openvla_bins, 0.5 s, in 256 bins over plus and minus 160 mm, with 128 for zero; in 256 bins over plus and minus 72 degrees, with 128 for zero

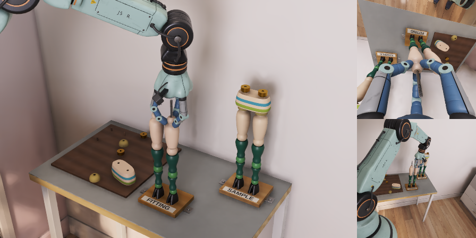R -17 1 1211, -5 81 59, -59 -50 63, 17, tips 0 -16 146, 15 8 146, -14 9 146. Camera 1620, -1 -87 -50

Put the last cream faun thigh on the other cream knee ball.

128 130 129 128 128 128 5 128 126 129 131 130 129 125 129 130
